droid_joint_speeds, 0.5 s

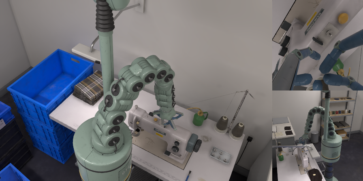R joints -62 10 1 34 -42 -2 30, 197 390 1048, 4 30 -95, 28 91 30, 9, tips 0 0 192, 15 -5 133, 9 13 133, -9 13 133, -15 -5 133. Torso joints 335. Camera 486 -572 2318, -33 61 -71, 86 50 3

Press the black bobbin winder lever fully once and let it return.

[0.04, 0.03, -0.09, 0.02, 0.06, -0.07, 0.03, 0.95, 0.000, 0.000, 0.000, 0.000, 0.000, 0.000, 0.000, 0.000, 0.000, 0.000, 0.000, 0.000, 0.000, 0.000, 0.000, 0.000]
